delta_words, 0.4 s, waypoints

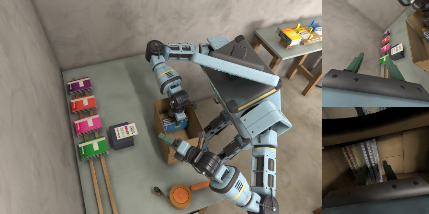R 118 1109 760, -1 100 7, 31 7 -95, 42. L 43 866 499, -76 21 61, 38 91 16, 66. Base. Camera 1211, 2 79 61, 100 -3 0

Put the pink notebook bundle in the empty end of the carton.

R left 2 up 128 near 3 tipaway 0 L right 0 B500500500
